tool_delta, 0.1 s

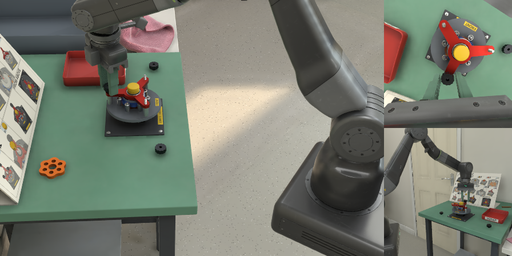R -171 767 1061, 0 100 0, 58 0 -81, 31. Base. Camera 1705, 2 64 77, 100 -3 0

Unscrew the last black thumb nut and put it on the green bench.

R500500500500500554489
